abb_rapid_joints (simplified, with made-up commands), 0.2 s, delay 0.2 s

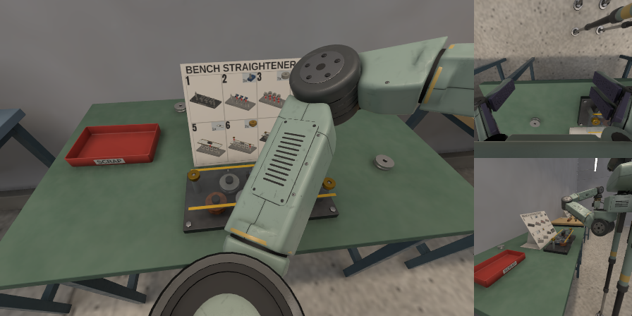R joints 28 112 67 105 61 104 41, 248 -420 197, 0 0 -100, 4 100 0, 120. Torso joints 618. Base. Head -7 49. Camera 234 -9 495, 66 -8 -75, -12 -99 0
MoveAbsJ [28.0,112.3,66.7,105.5,61.5,104.4,40.7], v10, fine, tool0;
g_MoveTo 119.9;
Set_torso [618.2];
Set_base [0.0,0.0,0.0];
Set_head [-6.9,48.6];

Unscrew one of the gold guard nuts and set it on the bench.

MoveAbsJ [12.6,107.8,62.5,114.4,61.4,105.8,57.6], v400, fine, tool0;
g_MoveTo 79.9;
Set_base [-0.1,0.0,0.0];
